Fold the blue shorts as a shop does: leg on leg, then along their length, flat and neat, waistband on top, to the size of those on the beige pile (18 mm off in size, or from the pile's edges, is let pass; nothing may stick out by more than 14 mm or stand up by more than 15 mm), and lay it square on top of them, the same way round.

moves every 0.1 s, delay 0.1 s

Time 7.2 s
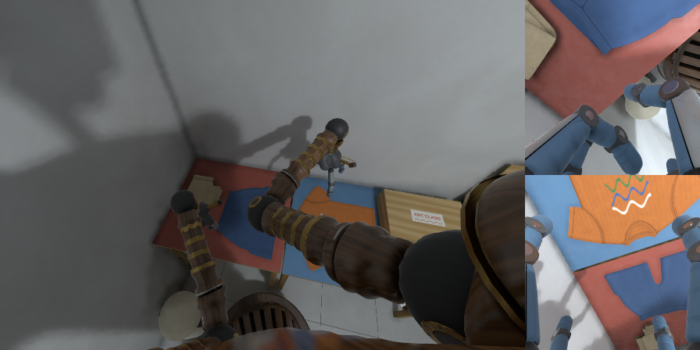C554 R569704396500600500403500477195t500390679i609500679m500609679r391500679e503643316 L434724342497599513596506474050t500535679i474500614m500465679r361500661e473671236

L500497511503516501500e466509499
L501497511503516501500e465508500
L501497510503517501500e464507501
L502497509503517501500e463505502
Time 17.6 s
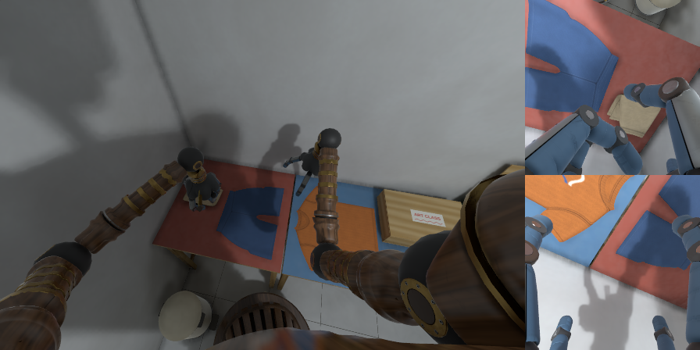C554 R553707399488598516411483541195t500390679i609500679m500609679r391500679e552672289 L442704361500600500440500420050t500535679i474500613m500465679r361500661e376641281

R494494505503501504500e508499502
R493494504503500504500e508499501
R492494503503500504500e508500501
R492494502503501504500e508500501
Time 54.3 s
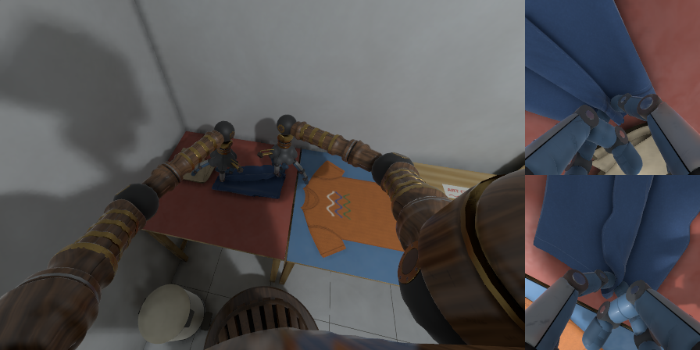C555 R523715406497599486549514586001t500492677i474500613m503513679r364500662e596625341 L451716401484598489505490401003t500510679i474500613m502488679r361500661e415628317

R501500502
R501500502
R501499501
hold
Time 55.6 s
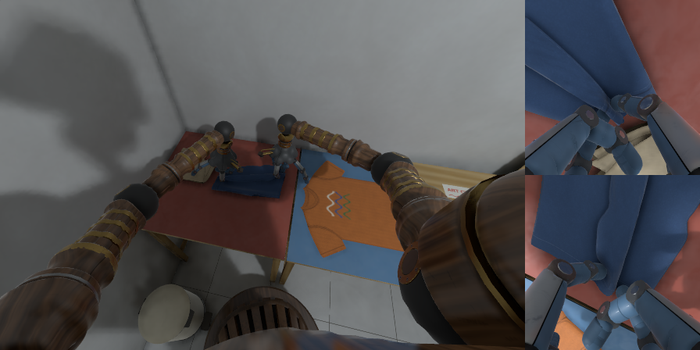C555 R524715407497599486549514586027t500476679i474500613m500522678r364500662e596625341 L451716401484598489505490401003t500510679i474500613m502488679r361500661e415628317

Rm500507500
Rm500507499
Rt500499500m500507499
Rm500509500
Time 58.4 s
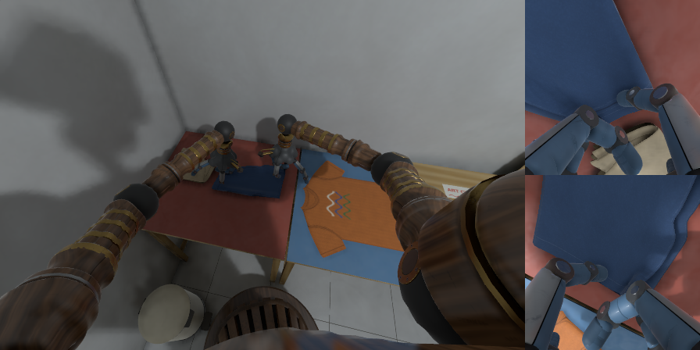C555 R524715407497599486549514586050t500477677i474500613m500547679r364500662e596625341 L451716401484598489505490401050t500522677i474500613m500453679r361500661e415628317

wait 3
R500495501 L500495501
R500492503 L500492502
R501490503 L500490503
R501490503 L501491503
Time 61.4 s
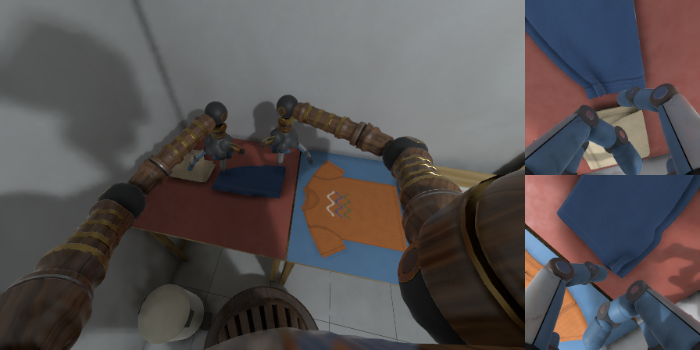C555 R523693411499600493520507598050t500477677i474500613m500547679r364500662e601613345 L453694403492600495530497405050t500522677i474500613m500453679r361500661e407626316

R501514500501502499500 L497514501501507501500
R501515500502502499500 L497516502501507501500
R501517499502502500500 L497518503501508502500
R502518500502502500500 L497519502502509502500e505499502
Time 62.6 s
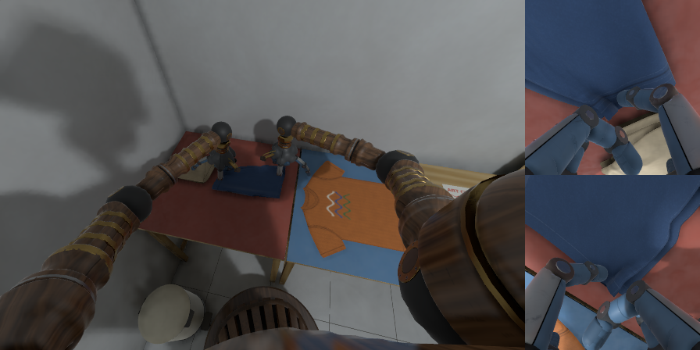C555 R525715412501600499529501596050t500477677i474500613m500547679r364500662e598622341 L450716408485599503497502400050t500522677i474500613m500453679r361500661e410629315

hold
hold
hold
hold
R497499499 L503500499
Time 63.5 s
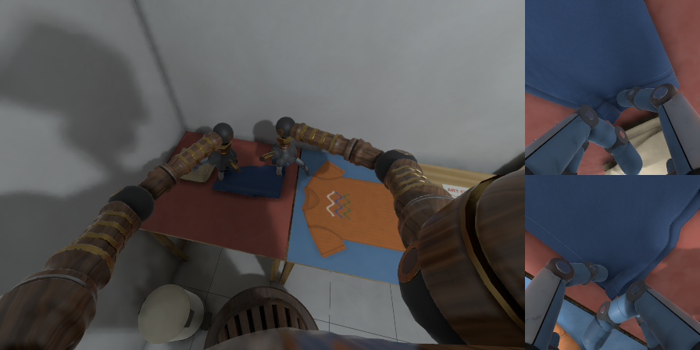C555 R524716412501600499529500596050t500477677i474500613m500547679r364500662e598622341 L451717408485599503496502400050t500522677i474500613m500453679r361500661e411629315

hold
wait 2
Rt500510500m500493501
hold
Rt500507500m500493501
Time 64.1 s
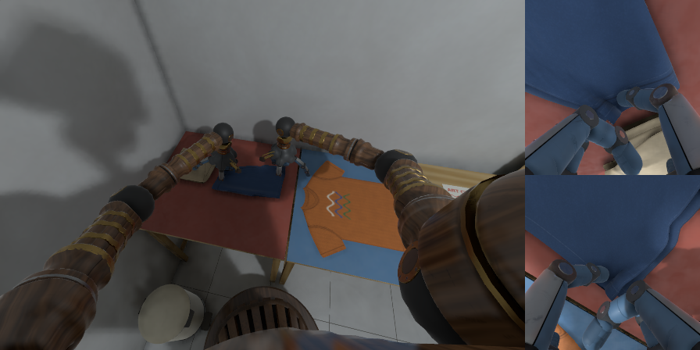C555 R524716412501600500529500596042t500483677i474500613m500544679r364500662e598622341 L451717408485599503496502400050t500522677i474500613m500453679r361500661e412629315

Rt500502501m500493501
Rm500493501
Rt500501500m500493501
Rm500493501
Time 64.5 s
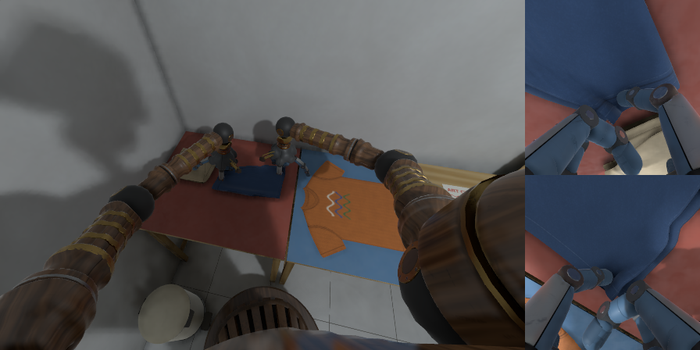C555 R524716412501600499529500596030t500487678i474500613m500536681r364500662e598622341 L451716408485599503496502400050t500522677i474500613m500453679r361500661e412629315

Rm500492500
Rm500490499
Rm500489497
hold
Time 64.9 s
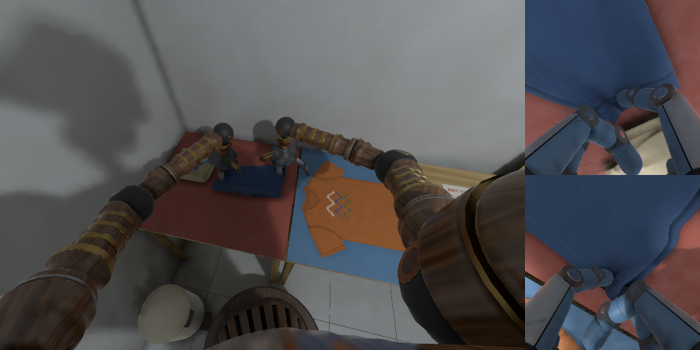C555 R524716412501600499529500596019t500487677i474500613m500526681r364500662e598622341 L451717408485599503496502400050t500522677i474500613m500453679r361500661e412629315

hold
hold
hold
Lt500490500m500507502
hold
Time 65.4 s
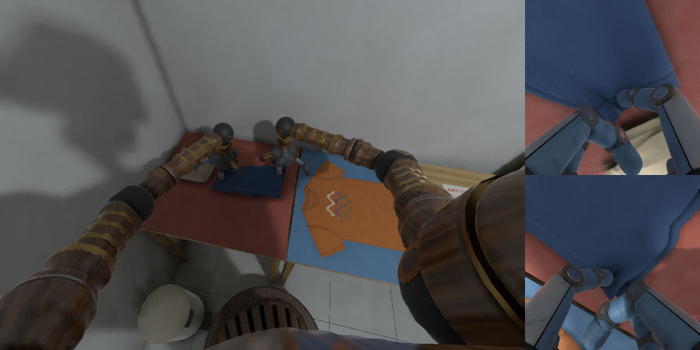C555 R524716412501600499529500596013t500487677i474500613m500520679r364500662e598622341 L451717408485599503496502400049t500522677i474500613m500453679r361500661e412629315

Lt500493500m500507502
Lt500499500m500507501
Lt500499500m500507501
Lm500507501
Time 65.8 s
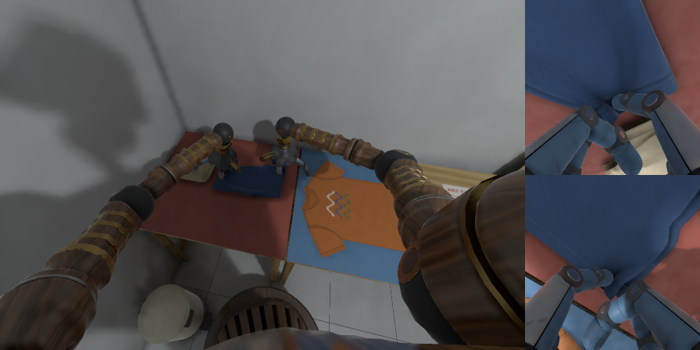C555 R524716412501600499529500596013t500487677i474500613m500520679r364500662e598622341 L451717408485599503496502400032t500513678i474500613m500461682r361500661e412629315

Lm500509500
Lm500511499
Lm500512497
Lm500510497
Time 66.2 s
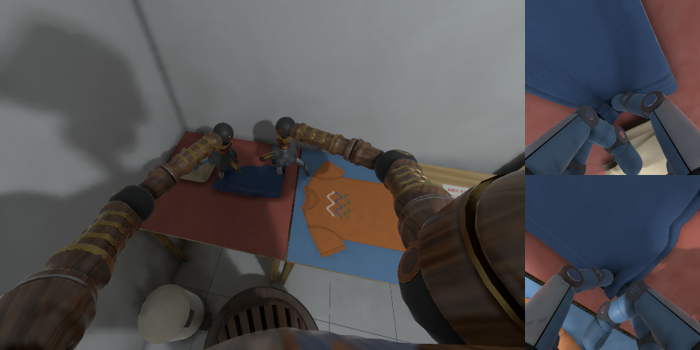C555 R524716412501600499529500596013t500487677i474500613m500520679r364500662e598622341 L451717408485599503496502400021t500513678i474500613m500472682r361500661e412629315

hold
hold
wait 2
Rt500505500m500493499
hold
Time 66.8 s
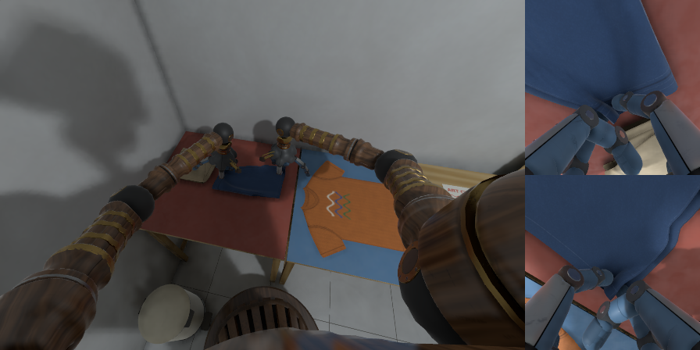C555 R524716412501600499529500596013t500487677i474500613m500520679r364500662e598622341 L451717408485599503496502400013t500513678i474500613m500480679r361500661e412629315

Rm500493499
Rt500501500m500493499
hold
Rm500497500
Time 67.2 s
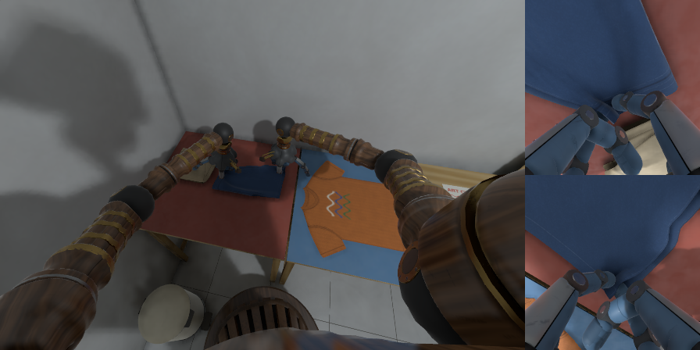C555 R524716412501600499529500596001t500492678i474500613m500513678r364500662e598622341 L451717408485599503496502400013t500513678i474500613m500480679r361500661e412629315

Rm500498500
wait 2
Lt500495500m500507500
hold
Lm500507499
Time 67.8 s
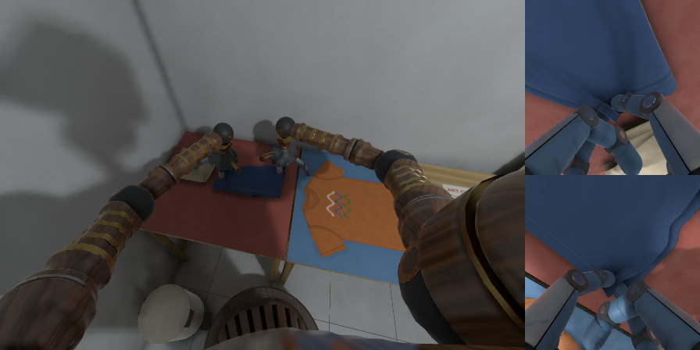C555 R524716412501600500529500596001t500491679i474500613m500511679r364500662e598622341 L451717408485599503496502400008t500510678i474500613m500483680r361500661e412629315

Lm500506499
Lm500505499
Lt500499499
hold
hold
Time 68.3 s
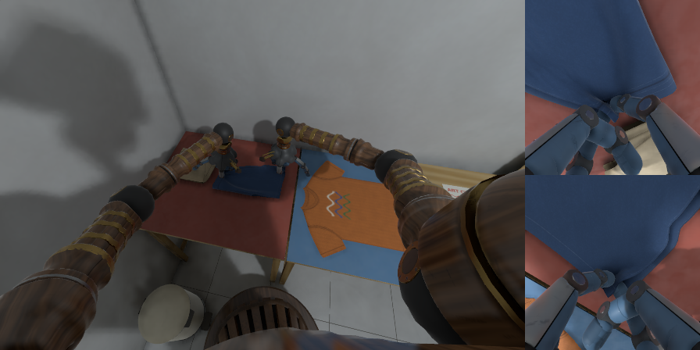C555 R524716412501600500529500596001t500491679i474500613m500511679r364500662e598622341 L451716408485599503496502400002t500509679i474500613m500487680r361500661e412629315

hold
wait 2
R500499500 L500499500
R500499501 L500499502
R500499502 L500499503
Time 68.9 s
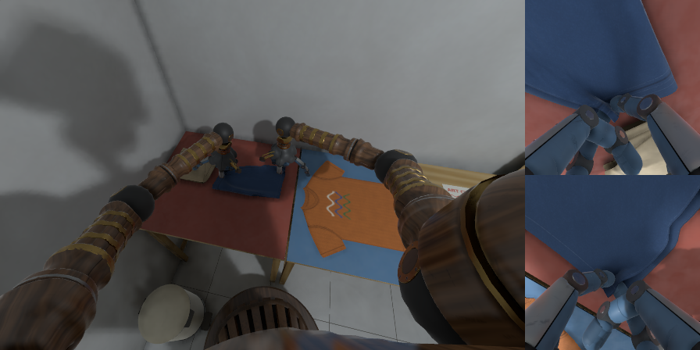C555 R525716412501600499529500596001t500491679i474500613m500511679r364500662e598622342 L451716408485599503496502400002t500510679i474500613m500488680r361500661e412628316

R500499502 L500499504
R500499502 L501499504
R500499502 L501499504
R500499502 L500499504
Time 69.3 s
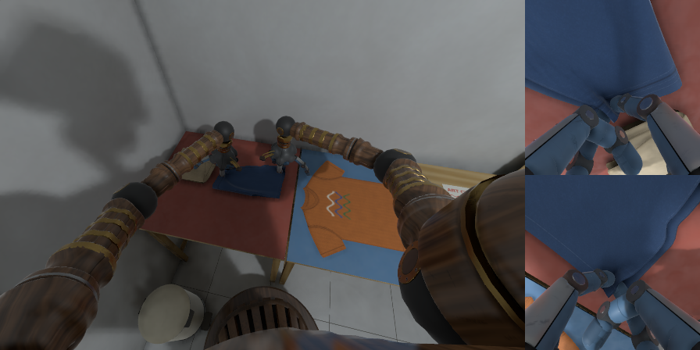C555 R525716414501600499529500596001t500491679i474500613m500511679r364500662e597622342 L451717410485599502496502400002t500509679i474500613m500488680r361500661e414627317

R500499501 L500498503
hold
L500499499
hold
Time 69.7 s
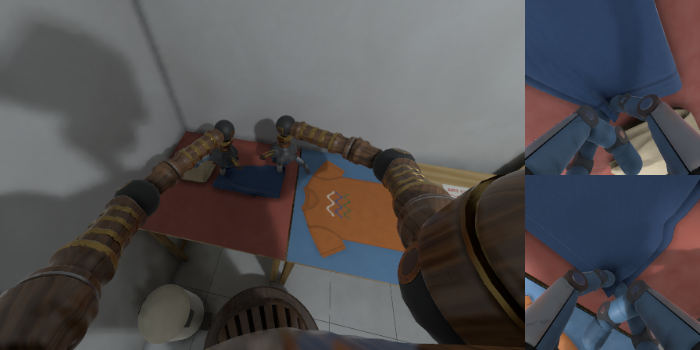C555 R525716415501600499529500596001t500491679i474500613m500511679r364500662e596622342 L452716412485599503496502400002t500509679i474500613m500488680r361500661e416626318

hold
Rm500507501
hold
Rm500507501
Rm500507500
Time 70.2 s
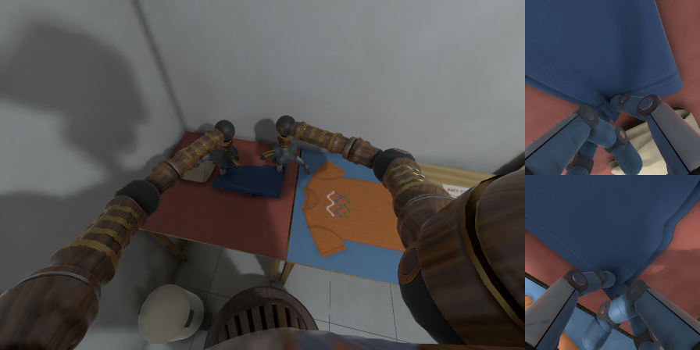C555 R525716415501600500529500596005t500492678i474500613m500517680r364500662e596622342 L452717412485599503496502400002t500509679i474500613m500488680r361500661e416626318

Rm500507500
Rm500507500
Rm500507500
Rm500507499
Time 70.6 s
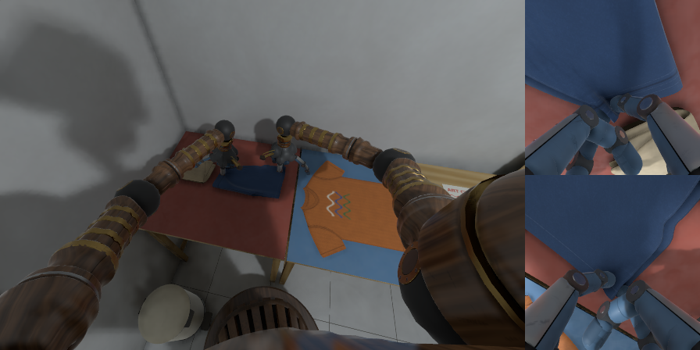C555 R525716415501600500529500596013t500492678i474500613m500524680r364500662e596622342 L452717412485599503496502400002t500509679i474500613m500488680r361500661e416626318

Rm500507499
hold
hold
hold
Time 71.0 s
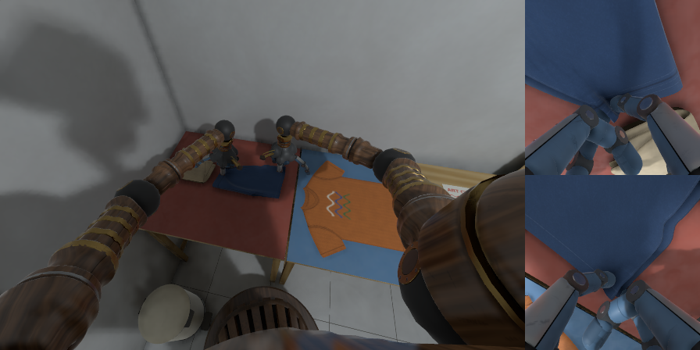C555 R525716415501600499529500596020t500492678i474500613m500532679r364500662e596622342 L452717412485599503496502400002t500509679i474500613m500488680r361500661e416626318

Lm500493501
hold
Lm500493501
Lm500493501
Lm500493500
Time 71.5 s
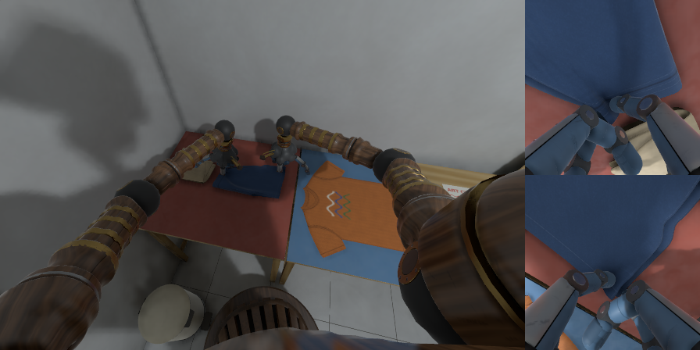C555 R525716415501600499529500596021t500492678i474500613m500532679r364500662e596622342 L452717412485599503496502400007t500508678i474500613m500482681r361500661e416626318

Lm500493500
Lm500493500
Lm500493500
Lm500493500
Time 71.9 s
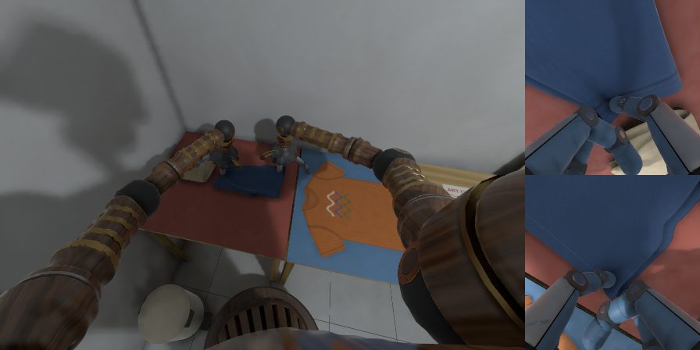C555 R525716415501600500529500596021t500492678i474500613m500532679r364500662e596622342 L452717412485599503496502400015t500508678i474500613m500474681r361500661e416626318

Lm500496499
hold
Lm500500499
L499499499m500500499
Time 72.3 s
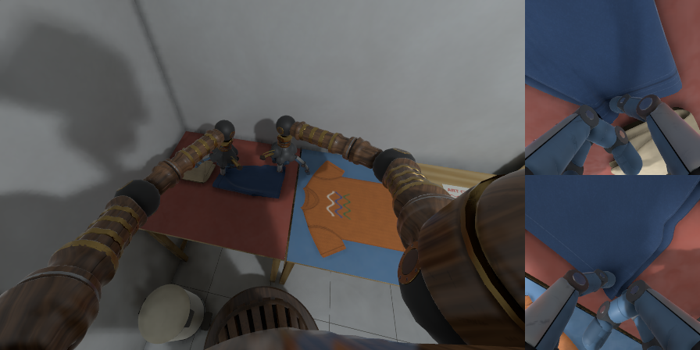C555 R525716415501600499529500596021t500492678i474500613m500532679r364500662e596622342 L452717412485599503496502400021t500508678i474500613m500468680r361500661e416626318

R500499502 L500499502
R501499505 L500499504
R501499506 L501499505
R501500505 L501500505
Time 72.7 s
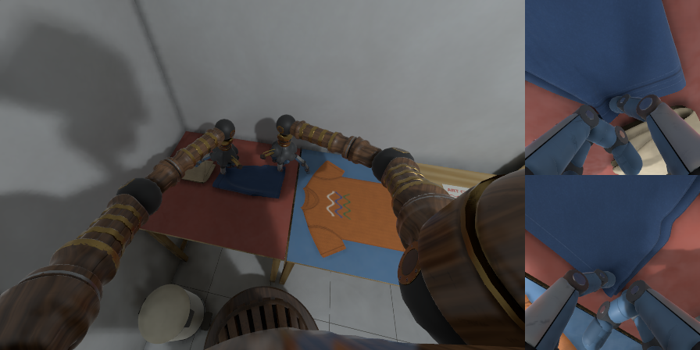C555 R525716416501600499529500596021t500492678i474500613m500532679r364500662e596622343 L452717414485599503496502400020t500508678i474500613m500468679r361500661e417625319

R500501505 L501501505501500500500
R500501504 L501501504
R500501503 L500501502
R500502502 L499502501
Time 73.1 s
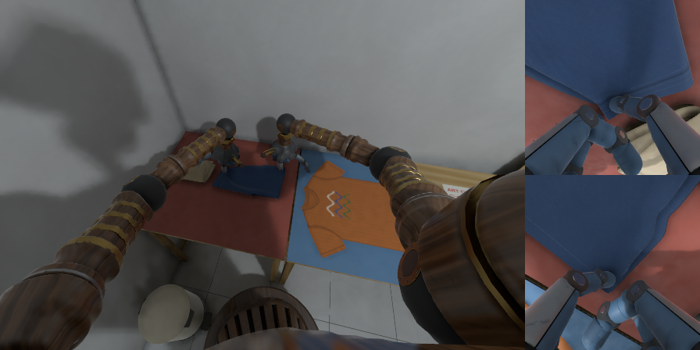C555 R526717419501600499529501596021t500492678i474500613m500532679r364500662e594621344 L453717416485599503496502400020t500508678i474500613m500468679r361500661e421624321

R500503500 L499503500
R500503499
L500502499
hold
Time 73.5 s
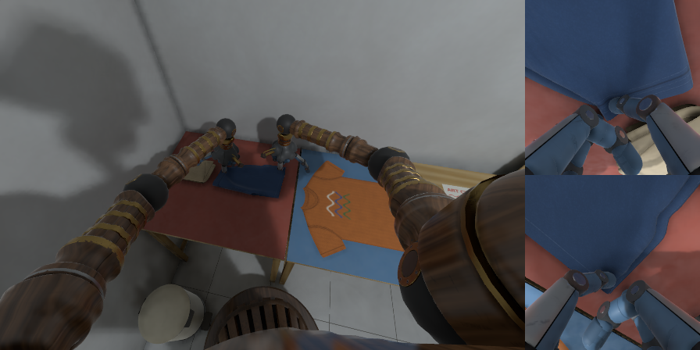C555 R526718420501600499529500596020t500493677i474500613m500532679r364500662e593622344 L453718417485599503496503400019t500507677i474500613m500468679r361500661e422623322

hold
hold
R500494499 L499495498
R500488499 L499489498
R499485499e502493503 L500486498
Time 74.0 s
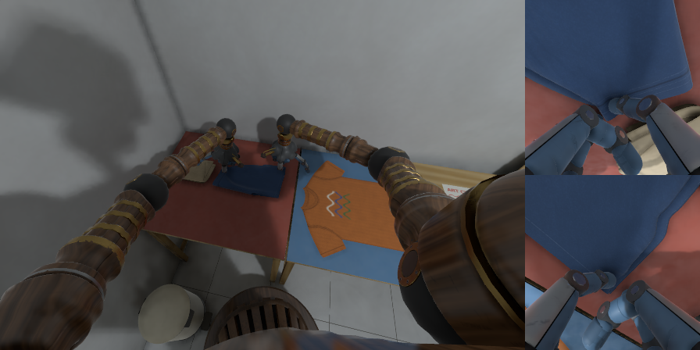C555 R526717420501600499529500596020t500493677i474500613m500532679r364500662e593622344 L453717417485599503496502400019t500507677i474500613m500468679r361500661e422623321

R499484498e502492504 L499484498500499500500
R499485497500496500500e501493504 L499485497500496499500
R499486497500492500500e501493503 L501487496500493498500
R498485496500490500500e501492504 L501486496501490498500
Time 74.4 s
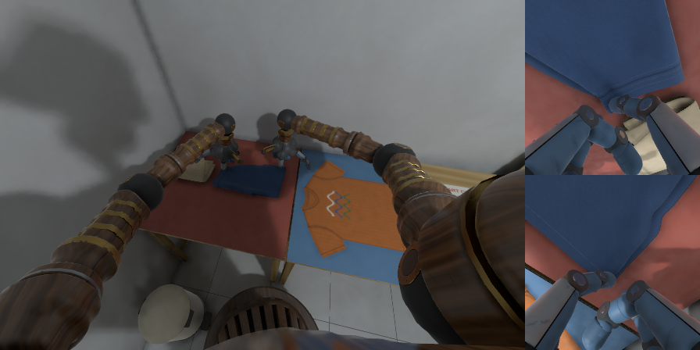C555 R526711419500600500527500596020t500492678i474500613m500532679r364500662e596619345 L453711416485599503499503400020t500508677i474500613m500468679r361500661e418623321

R498484496500488500500 L501484496501488497500
R497482495500487500500 L501482495501487497500e495496501
R497481494500487500500 L502481494501487497500
R498482495500487500500 L502482494501487497500
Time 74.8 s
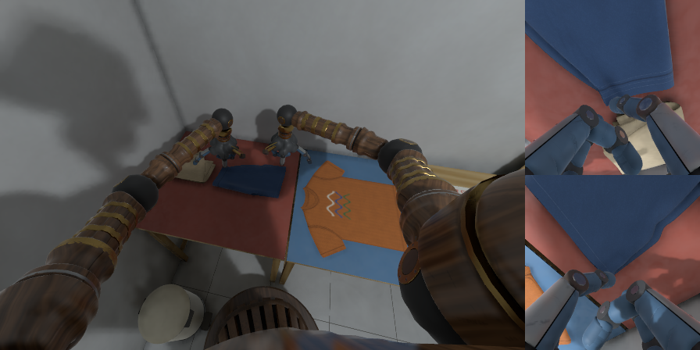C555 R525705418500600500509500600020t500492678i474500613m500532679r364500662e599615345 L454705415488599502517504401020t500508677i474500613m500468679r361500661e415623320

R498483495500487500500 L501484494500487497500
R498485496499489500500 L501485495500489497500
R498488496499492500500 L501488496500492498500
R499493498500495500500 L500493497500496499500
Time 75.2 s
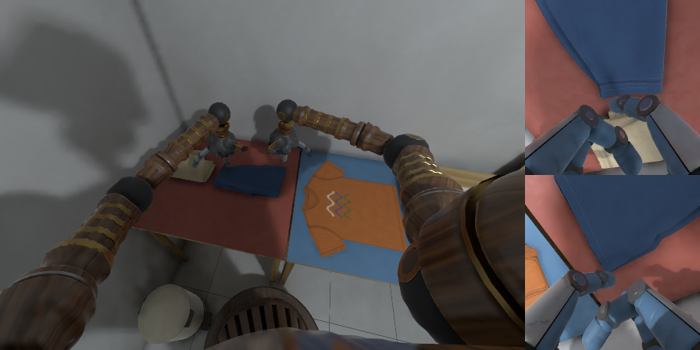C555 R524698416500600500490500599020t500492678i474500613m500532679r364500662e601611346 L455698413492600501535504406020t500508677i474500613m500468679r361500661e412624319

hold
hold
L500500499500500500500
Lt500513503m500497500
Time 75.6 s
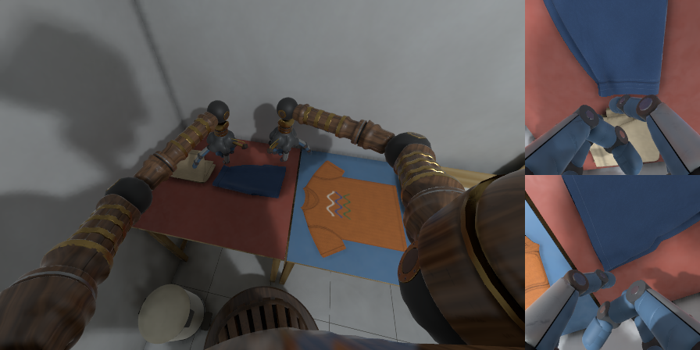C555 R524696416500600500485500599020t500492678i474500613m500532679r364500662e602610346 L455696413493600501539504408020t500508677i474500613m500468679r361500661e411624319

hold
Lt500514503
Lt500514502
Lt500514501
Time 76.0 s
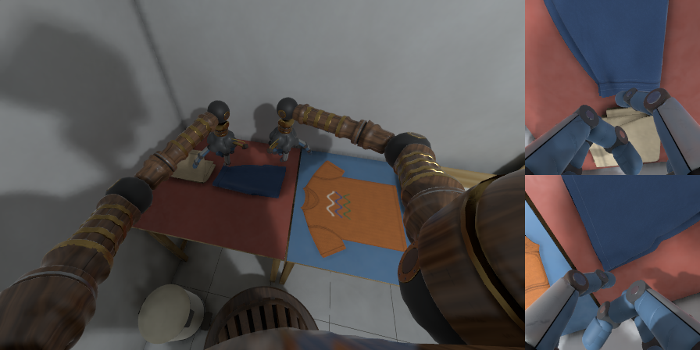C555 R524696416500600500486500599020t500492678i474500613m500532679r364500662e601610346 L455696413493600501539504408035t500521680i474500613m500466679r361500661e411624319

Lt500514501
Lt500507499
Lt500500498
Lt500496497
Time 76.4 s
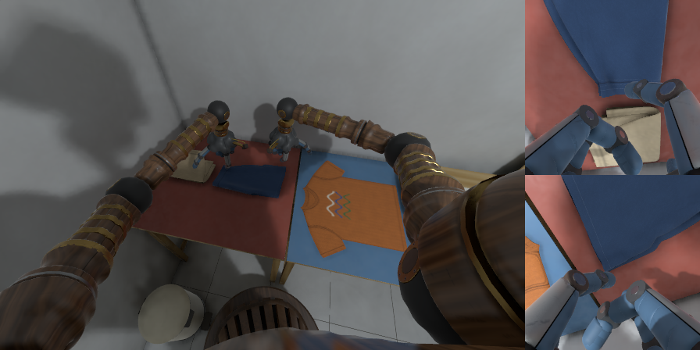C555 R524696416500600500486500599020t500492678i474500613m500532679r364500662e601610346 L455696413493600501539504408052t500537682i474500613m500465679r361500661e411624319

Lt500498498
hold
hold
hold
L499500496500496500500
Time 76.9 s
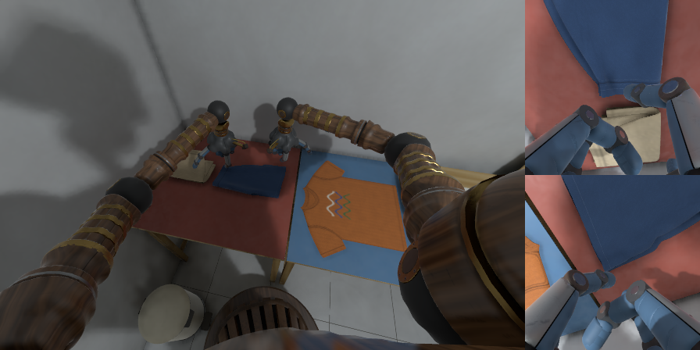C555 R524696416500600500486500599020t500492678i474500613m500532679r364500662e601610346 L455696413493600501539504408049t500534679i474500613m500465679r361500661e411624319

L498502493500493499500
L498504490501491499500
L498504489501489499500
R499498498 L498504488500487499500
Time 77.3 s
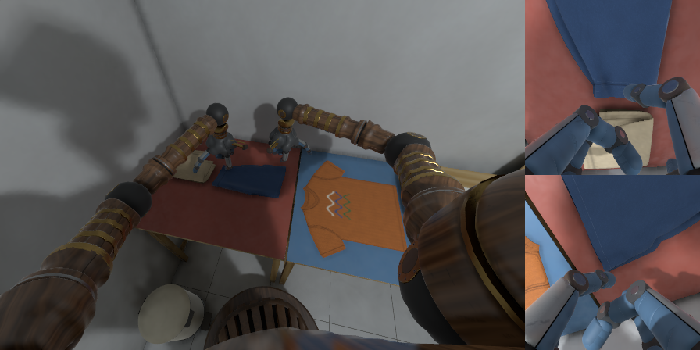C555 R524696416500600500486500599020t500492678i474500613m500532679r364500662e601610346 L455698410494600501549504413049t500534679i474500613m500465679r361500661e410626317

L498505488500486499500e498507494
L498506487500486499500e497508493
L498506486500486499500e498510491
L498506486501485499500
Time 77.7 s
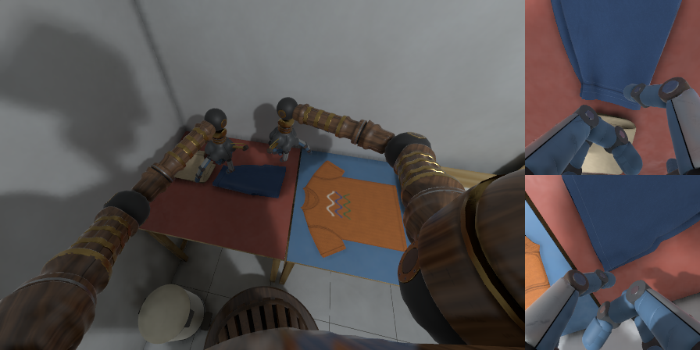C555 R524696416500600500486500599020t500492678i474500613m500532679r364500662e602610346 L454700405496600500567503425049t500534679i474500613m500465679r361500661e408631313

L497506486500484498500
L498506486500485498500
L498506486500485499500
L498506487500486499500
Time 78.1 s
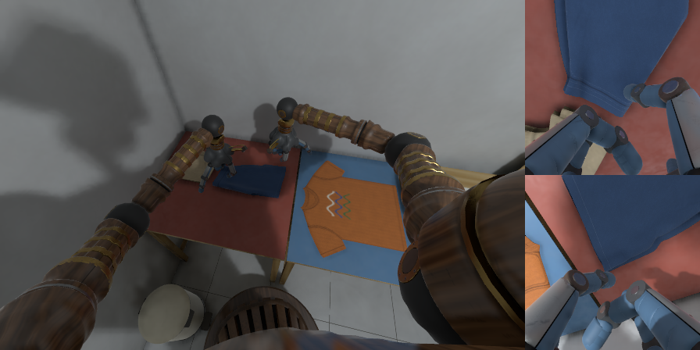C555 R524696416500600500486500599020t500492678i474500613m500532679r364500662e602610347 L454703399498600500582502443049t500534679i474500613m500465679r361500661e407637307

L498506488500487499500
L498505488500487499500
L498504489501488499500e499507492
L498504490500490500500
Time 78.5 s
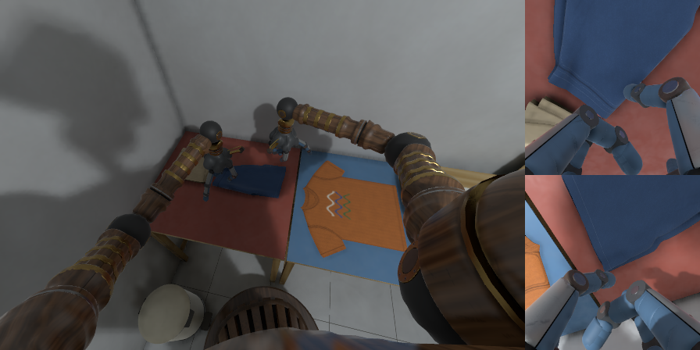C555 R524696416500600500486500599020t500492678i474500613m500532679r364500662e602610347 L453706394500600500592500462049t500534679i474500613m500465679r361500661e407643301

L498503492500492500500
L499504495
L499506498
L499507499500500500500
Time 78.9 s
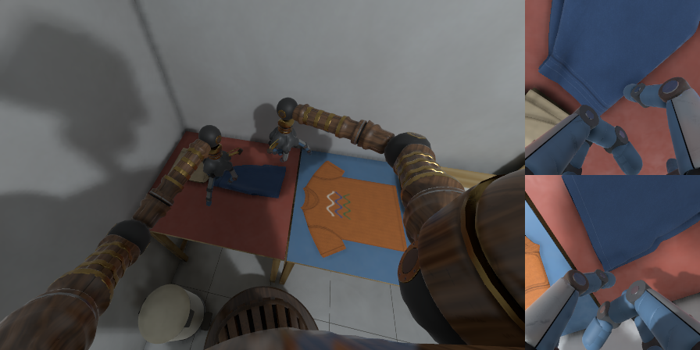C555 R524696416500600500486500599020t500492678i474500613m500532679r364500662e601611347 L452708392500600500596500471049t500534679i474500613m500465679r361500661e407646298

L500508499
L500508499
L500509499
L499510498
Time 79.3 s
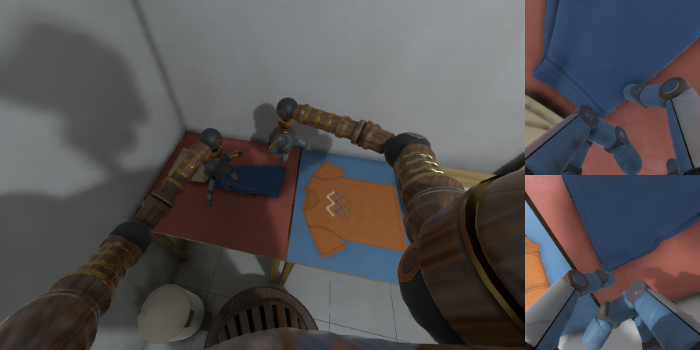C555 R524696416500600500486500599020t500492678i474500613m500532679r364500662e601611347 L452712392500600500596500471049t500534679i474500613m500465679r361500661e408647297

L499510498
L500509499
L500508499
L499507499
